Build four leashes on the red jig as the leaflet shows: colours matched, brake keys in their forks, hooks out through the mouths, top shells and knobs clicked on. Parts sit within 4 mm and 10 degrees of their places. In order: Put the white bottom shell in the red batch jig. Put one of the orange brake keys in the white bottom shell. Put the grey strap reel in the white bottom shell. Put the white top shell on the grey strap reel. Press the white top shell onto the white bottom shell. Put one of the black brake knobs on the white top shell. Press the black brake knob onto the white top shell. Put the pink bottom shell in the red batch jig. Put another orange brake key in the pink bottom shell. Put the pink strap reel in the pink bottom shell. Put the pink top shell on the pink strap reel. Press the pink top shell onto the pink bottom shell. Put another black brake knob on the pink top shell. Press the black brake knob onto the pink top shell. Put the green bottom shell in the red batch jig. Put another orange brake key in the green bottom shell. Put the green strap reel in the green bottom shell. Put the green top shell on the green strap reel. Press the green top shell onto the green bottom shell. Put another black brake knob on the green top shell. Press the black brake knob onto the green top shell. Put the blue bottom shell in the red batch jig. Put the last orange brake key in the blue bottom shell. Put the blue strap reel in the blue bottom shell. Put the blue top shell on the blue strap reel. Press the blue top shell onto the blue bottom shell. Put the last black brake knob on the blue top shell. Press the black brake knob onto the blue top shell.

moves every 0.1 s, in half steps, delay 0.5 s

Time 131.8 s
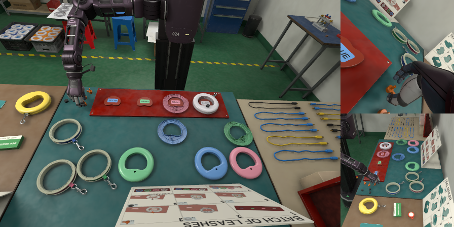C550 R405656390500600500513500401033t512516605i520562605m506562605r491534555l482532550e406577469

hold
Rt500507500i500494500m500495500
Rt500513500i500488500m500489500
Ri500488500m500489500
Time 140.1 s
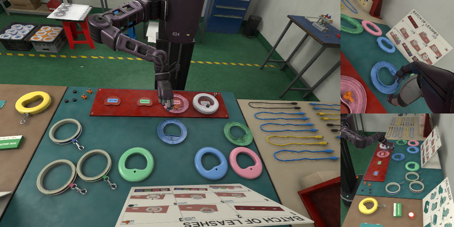C550 R506635373502600499526498404033t512517604i520562606m506562605r492534555l482532550e437577419

R430498418500516502500
R433500422500514502500
R440500431498512502500
R451500442498512502500
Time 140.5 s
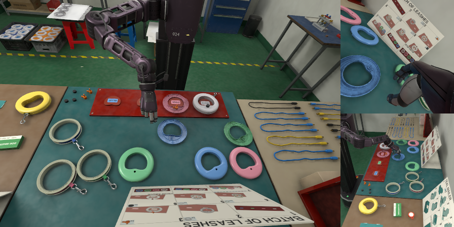C550 R488635353501600499513499401033t512517604i520562606m506562605r492534555l482532550e435575420

R462498457
R475498470500506500500
R488500483
R497500494498502502500
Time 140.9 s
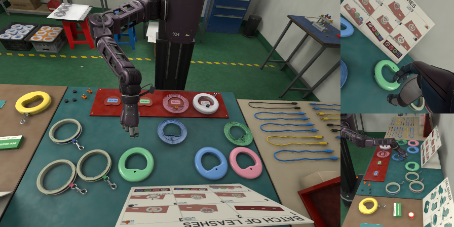C550 R475635338501600500504500400033t512517604i520562606m506562605r492534555l482532550e438576418

hold
hold
hold
B501494500
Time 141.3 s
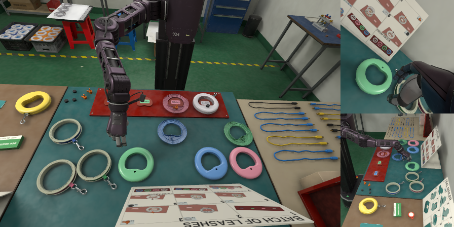C550 R467635329501600500498500400033t512517604i520562606m506562605r492534555l482532550e444578415

B503484500
B505473501
B507463501
R496500500 B509454500
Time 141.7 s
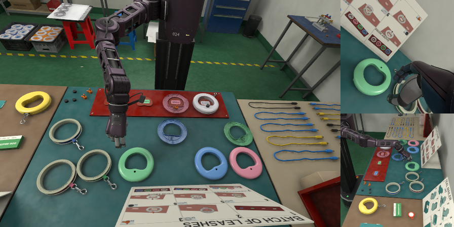C550 R467635328500600500498500400033t512517604i520562606m506562605r492534555l482532550e444578414

B510448500
B511445501
B511445501
B511446501
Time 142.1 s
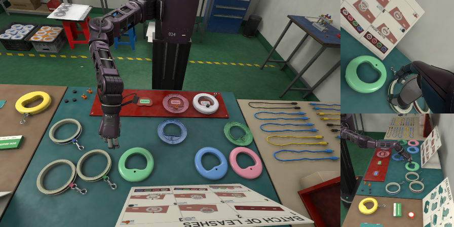C550 R459635326500600499498499400033t512517604i520562606m506562605r492534555l482532550e438578413

B510449501
B508456500
B507465500
B505474500
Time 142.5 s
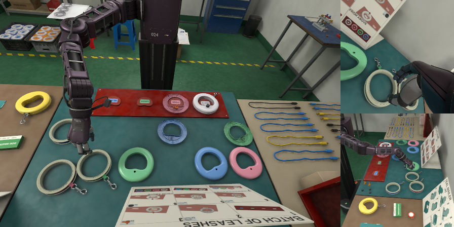C550 R433635319500600500498500400033t512517604i520562606m506562605r492534555l482532550e411578405

B503484500
hold
hold
hold
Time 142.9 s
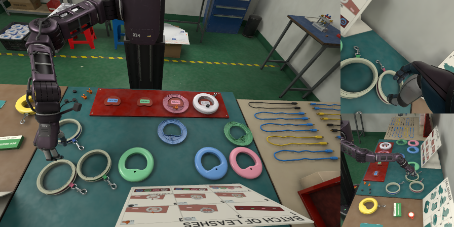C550 R415635315500600500499500400033t512517604i520562606m506562605r492534555l482532550e395578401

hold
hold
R496510504t500502500i500498500
R497520508t501505499i499496499m500498500r500500499l501501499
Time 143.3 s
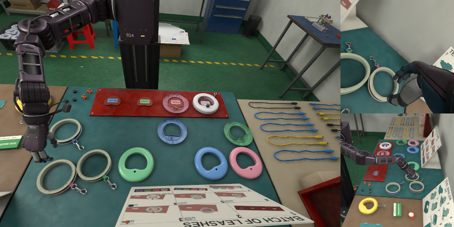C550 R411635313500600500499500400033t512517604i520562606m506562605r492534555l482532550e387578399

R499538506t501502500i500498500m500500501r500499500l501500500
R500550504t501506499i500497499m499497500r500500499l501501499
R500554502t500501500i500499500m499500500r500500501l500500501
R500548502500500500500t500505499i500497499m500497499r500500499l500500499
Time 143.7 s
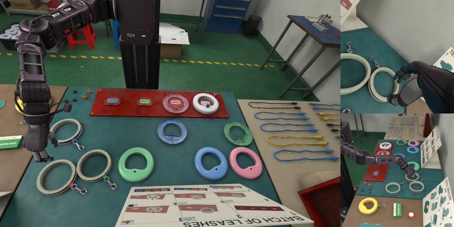C550 R410636314500600500499500400033t512517604i520562606m506562605r492534555l482532550e387579399

R502536504t499497500i500501500m500499500r500500501l500500501
R502524504t500497501
R502512502i500502501l500500501
hold
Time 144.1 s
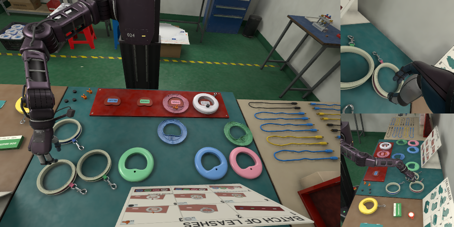C550 R410644314500600500499500400026t513521604i520559605m505561605r492534555l482533549e388582400

hold
hold
hold
hold
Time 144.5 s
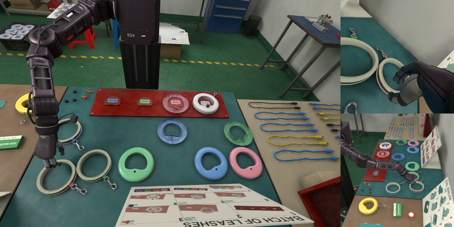C550 R410652314500600500499500400028t513519604i520559605m505559605r492534556l482533550e390587399

hold
hold
R502496504
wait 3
R502504502
R504510502
R504514502
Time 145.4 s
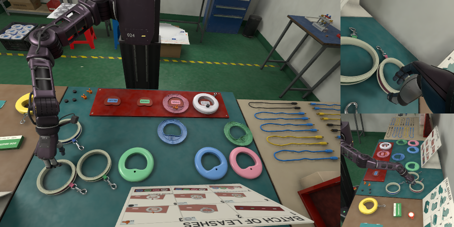C550 R410651315500600500499500400028t513519605i520560606m505559605r492534556l482533550e390587399

R502518502
R500516502
R502512502500500498500
hold
R502500502
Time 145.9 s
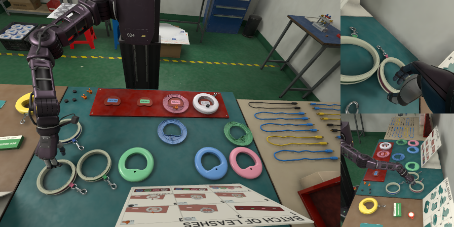C550 R410653315500600500499500400028t513519605i520560606m505559605r492534556l482533550e390588399

hold
hold
Rt500506500i500494500m500495500
hold
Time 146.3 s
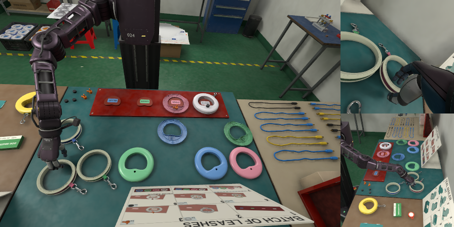C550 R410656315501600500499500400028t513519605i520560606m505559605r492534556l482533550e392590399

Rt500506500i500494500
Rt500505500i500494500m500495500
Rt500505500i500494500m500495500
Rt500505500i500494500
Rt500505500i500493500m500495500
Rt499501499i500498499m500495500
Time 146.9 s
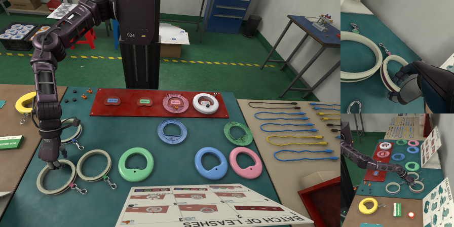C550 R410657314501600500499500400021t513523605i520556606m505556605r492534556l482533550e392590399

Rm500495500
Rt500507498i499495498m500499499
Rt501513497i499494499m500499499r500500498l500500498
Rt502516496i499493499m500498498
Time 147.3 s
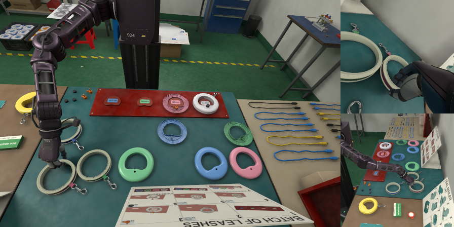C550 R410657314501600500499500400010t513528605i520550606m505551605r492534556l482533550e392590399

R502490502t501514496i498493498m500496498r500500497l501500498
R502476502i498492497l501501498
R502454502t501512496r500500498e488466497
R502432502m499495497r500500498l500500498e480458504
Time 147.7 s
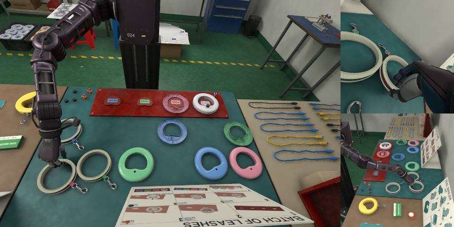C550 R410656314501600500499500400008t513527605i520547605m505548606r492534556l482533550e392590399

R507416507500498502500e475456508
R520408518500494500500r500500498l500500498e471450511
R539418537500486500500e465454517
R561446557498478500500t503511496r500500498l500501498e464470521
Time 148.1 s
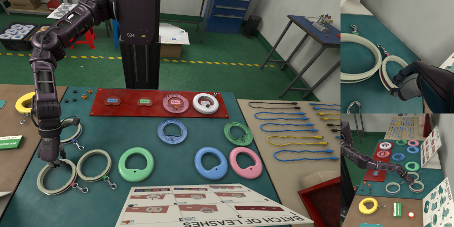C550 R410654314501600500499500400006t513530605i520548606m505549605r492534553l482533548e391589399

R574472570498474500500e469484519
R581486573498470498500r500501498l500501498e475488516
R583496575498470498500
R585498577498470498500
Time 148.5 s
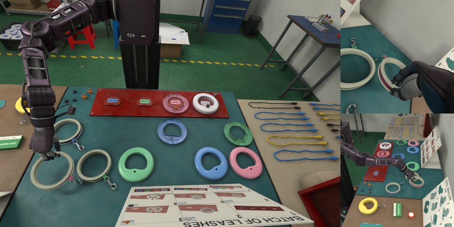C550 R413636317500600500502500400006t512530605i520548606m505549605r492534551l482533545e384577401

R583500577500470498500
R583500577500468498500r499501499
R585500577498468498500
R583500575498470498500
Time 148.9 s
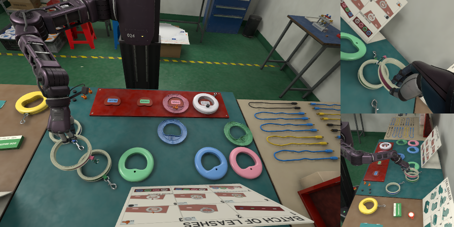C550 R426631329500600498518498402006t513530604i520548606m505550605r492534549l482534544e379574405

R583500575500470498500
R583500577498470498500e523500484
R583500575498470498500
R583500575498470498500
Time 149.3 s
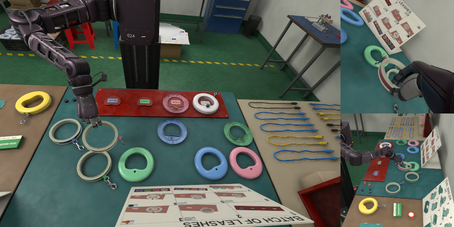C550 R443630345502600497540496408006t513530604i520548606m505550605r492535548l482535543e378575405

R583500575500470496500
R581498573500470496500
R581498575498470498500e552504473
R583498575498470498500
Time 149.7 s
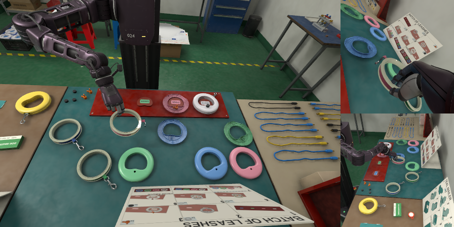C550 R462630363504600495561494421006t513530604i520548606m505550605r491535547l482535543e384576402

R583500575500470496500
R581500575500470496500
R579506574498470498500
R580514571498472498500
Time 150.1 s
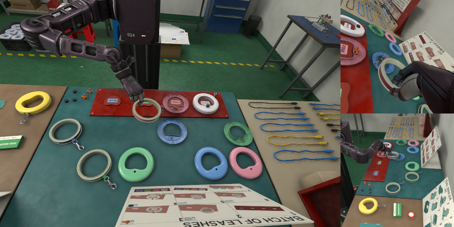C550 R480630378506600495577492436006t513530604i520548606m505550605r491535547l482535543e394578396

R570534562500476496500e568528492
R552556548500480496500e550544502
R526566526500488498500
R498560498
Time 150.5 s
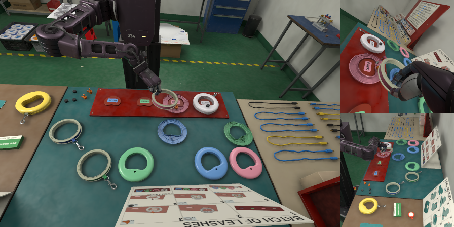C550 R497631394509599496589490455006t513530604i520548606m505550605r491535547l482535543e409581391

R485546483
R487534485
R493522493
hold
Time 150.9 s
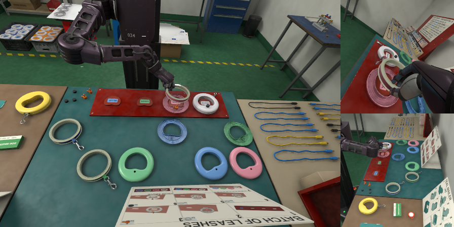C550 R509638405511599496594488469006t513530604i520548606m505550605r491535547l482535543e419586391

hold
hold
R500504500503502494500
R500508498505502490500
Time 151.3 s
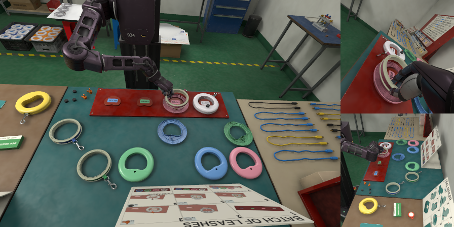C550 R508648404512599497595488471006t513529604i520547606m505549605r491535547l482535543e417594392

R500510498503502492500
R502508500
R502508502
R502508502
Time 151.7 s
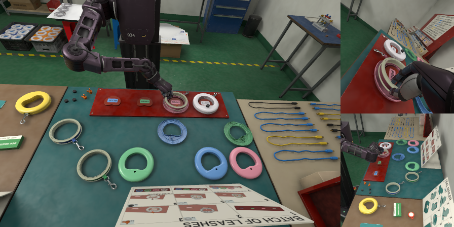C550 R508649403511599497595488471006t513529604i520548606m505549605r491535547l482535543e417594393

R502506502
R502504502
hold
hold
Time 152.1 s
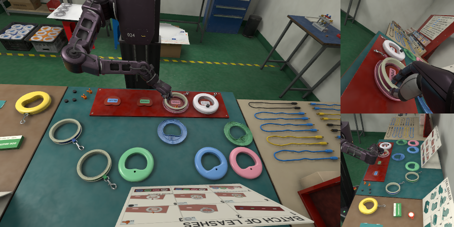C550 R508651403517599499594484469006t513529604i520548606m505549605r491535547l482535543e414598394

hold
hold
hold
R500500500i498491497r500501500
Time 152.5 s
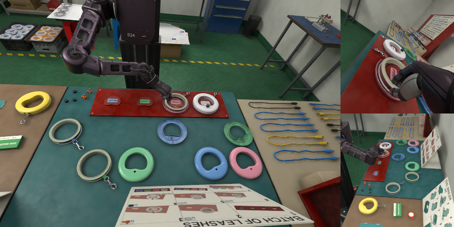C550 R508653403517599499594484469006t513529604i520548606m505549605r491535547l482535543e414599395

hold
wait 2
Rt501506499i499495499m500497499
Rt500501500i500500499m500499500
Rt500498500i500502500m500502500
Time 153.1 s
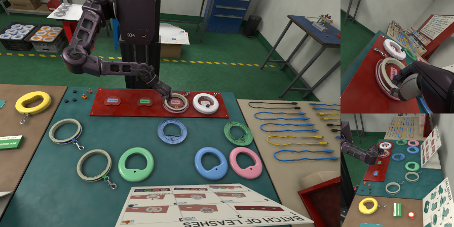C550 R508653403517599499594484469006t513529604i520548606m505549605r491536547l482535543e414599395

Rt500496500i500504500m500504500
Rt500490499i501513499m500511499r500500501l500500501
Rt500480499i499519499m500518500r500497503l501498502
Rt500477499i499515499m500513500r500499503l500498504
Rt500478499r500499506l500499503
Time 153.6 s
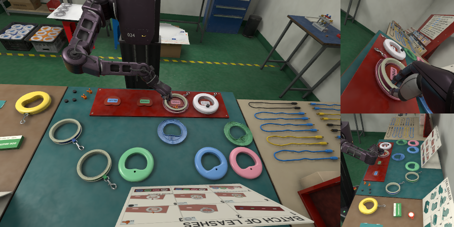C550 R508653403517599499594484469007t513529605i520548607m505549605r491536547l482535543e414599395

Rt500496500i500501500r500500504l500500502
Rt500505501r500499504l500501503
R502500502r500500502
Rl500500501
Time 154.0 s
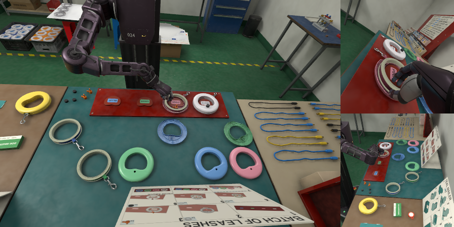C550 R508653403517599499594484469024t513523604i521559606m505560605r491535548l482534544e414599395

Rr500500501l500500501
hold
hold
hold
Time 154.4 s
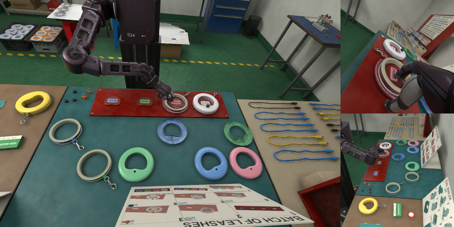C550 R508653403517599499594484469047t513507604i520567606m505567605r491534554l482533547e414599395

R502490502
R502474502
R504456496500502500500
R505438486500504502500e507444483
R513434465500508504500
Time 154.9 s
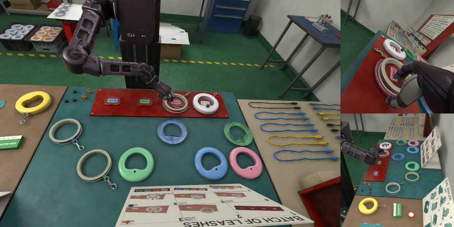C550 R508653403517599499594484469043t513511605i520566606m505567605r491534555l481534549e414599395

R525442436501514508500
R533458413501520510500
R536476403501522512500
R534492403503522512500
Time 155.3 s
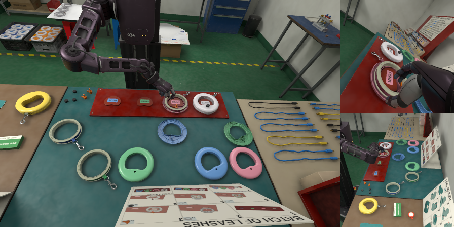C550 R508646402517599499593484468042t513511605i520566606m505567605r491534555l481534549e414596394

R534498403503522510500e558478499
R531498413501520510500
R526500428501518508500
R519500446501514506500
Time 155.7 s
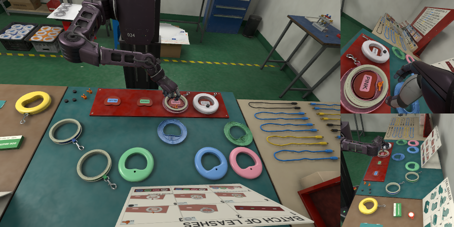C550 R513635387511599498590490458042t513511605i520566606m505567605r491534555l481534549e420583390

R513500463500508504500
R506500479498504502500
hold
R500500500
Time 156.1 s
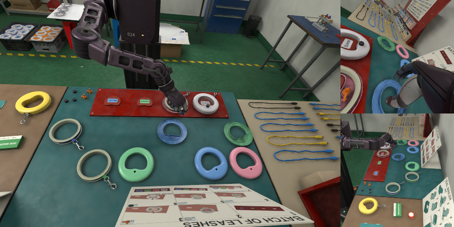C550 R519635367502600500583498444042t513511605i520566606m505567605r491534555l481534549e432577390

hold
hold
B501503500
B505510500
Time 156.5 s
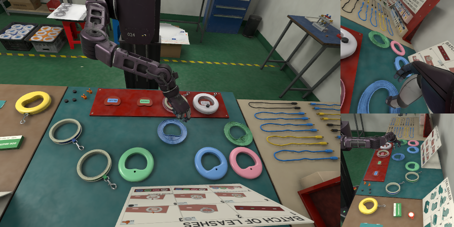C550 R522635360500600501580500440042t513511605i520566606m505567605r491534555l481534549e439578391

B511520500
B517531500
B522540500
B527548499
B529552499
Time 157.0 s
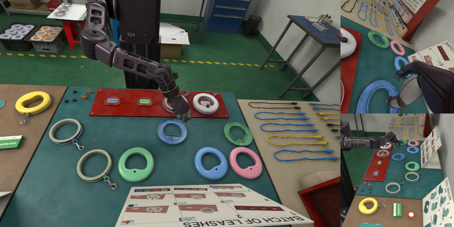C550 R522635360500600500580500440042t513511605i520566606m505567605r491534555l481534549e439578391

B530556500
B531556500
B530553500
B527550500
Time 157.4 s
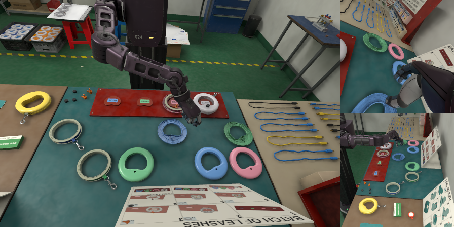C550 R537635353500600500580500440042t513511605i520566606m505567605r491534555l481534549e458578382

B524544499
B520536499
B515527500
B509517500
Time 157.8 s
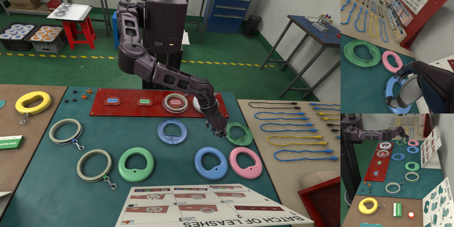C550 R563635340500600500580500440042t513511605i520566606m505567605r491534555l481534549e482578370

hold
hold
hold
hold
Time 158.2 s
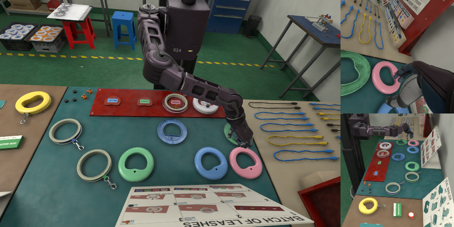C550 R580635332500600500580500440042t513511605i520566606m505567605r491534555l481534549e496578363

hold
hold
hold
R500500502
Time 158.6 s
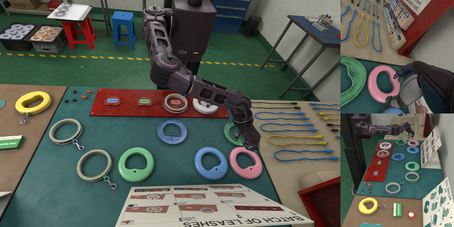C550 R584635330500600500580500440042t513511605i520566606m505567605r491534555l481534549e501578361

R502510502
R504524502e502528504
R504542502e503554508
R502554502e501568512
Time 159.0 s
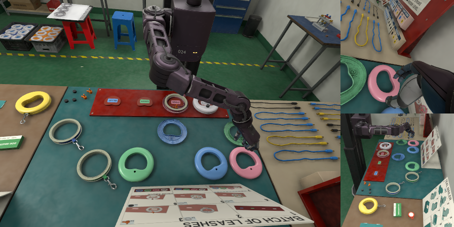C550 R584635330500600500580500440042t513511605i520566606m505567605r491534555l481534549e501578361

R502556502e503562514
R502548502e505552514
R500536502
R500526502
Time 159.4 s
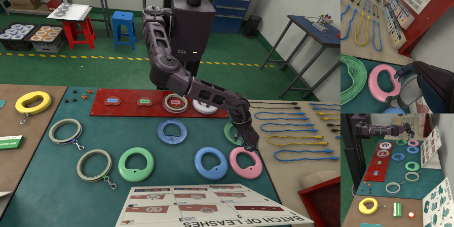C550 R584638330500600500580500440042t513511605i520566606m505567605r491534555l481534549e501584362

R500512502
hold
R500500502500502500500
R500500502
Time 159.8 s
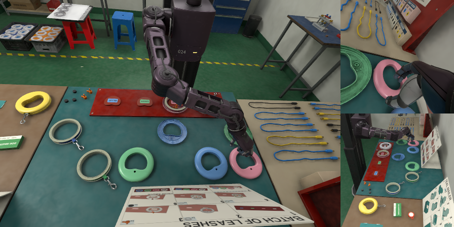C550 R584650330500600500580500440042t513511605i520566606m505567605r491534555l481534549e502595364

hold
hold
R500504500
R500510500
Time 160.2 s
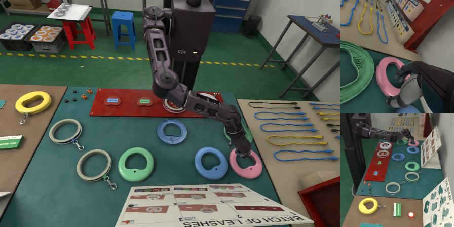C550 R584652330500600500580500440042t513511605i520566606m505567605r491534555l481534549e503596365

R500520500
R500526502498500500500
R500522502
R500514502
Re502512504
